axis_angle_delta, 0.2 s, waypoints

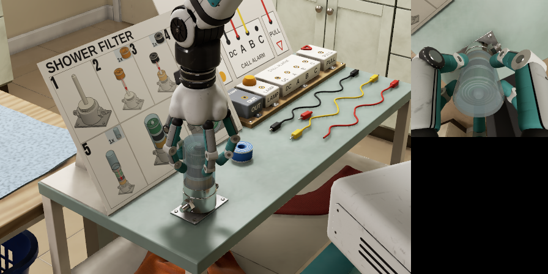R 632 175 107, 0 -1 -100, -84 -55 0, 57, tips 0 -38 147, 35 -11 147, 21 29 147, -22 29 147, -35 -12 147. Camera -340 563 730, 81 -33 -49, -38 -92 -1

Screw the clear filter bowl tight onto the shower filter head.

position: 0.0 0.0 0.0; rotation: 0.00 0.00 1.00 22.3; gripper: 6.3; thumb: 0.0 -0.2 0.0; index: 0.3 -0.1 0.0; middle: 0.2 0.2 0.0; ring: -0.2 0.3 0.0; little: -0.3 -0.1 0.0
